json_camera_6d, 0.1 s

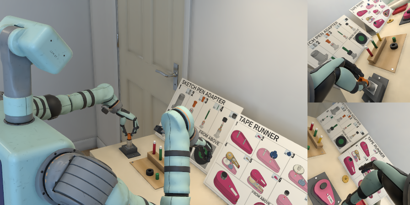R 128 188 1183, 0 93 38, 75 -25 61, 81, tips 13 -10 103, 18 89 104, 3 90 105. L -105 134 1656, 2 97 25, -100 4 -7, 12, tips 13 -26 104, 18 -49 105, 3 -52 106. Camera 851, 0 -92 -38
{"right": {"position": [0.128, 0.188, 1.183], "rotation": [-0.661, -0.288, 0.693, 0.751, -0.248, 0.612], "gripper": 0.081, "thumb": [0.013, -0.010, 0.103], "index": [0.018, 0.089, 0.104], "middle": [0.003, 0.090, 0.105]}, "left": {"position": [-0.105, 0.134, 1.656], "rotation": [0.077, 0.247, -0.966, -0.997, 0.041, -0.069], "gripper": 0.012, "thumb": [0.013, -0.026, 0.104], "index": [0.018, -0.049, 0.105], "middle": [0.003, -0.052, 0.106]}}

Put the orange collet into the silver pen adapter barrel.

{"right": {"position": [0.128, 0.188, 1.182], "rotation": [-0.661, -0.289, 0.693, 0.751, -0.248, 0.613], "gripper": 0.081, "thumb": [0.013, -0.010, 0.103], "index": [0.018, 0.089, 0.104], "middle": [0.003, 0.090, 0.105]}, "left": {"position": [-0.106, 0.136, 1.658], "rotation": [0.078, 0.246, -0.966, -0.997, 0.039, -0.070], "gripper": 0.000, "thumb": [0.014, -0.037, 0.101], "index": [0.018, -0.043, 0.103], "middle": [0.004, -0.047, 0.103]}}
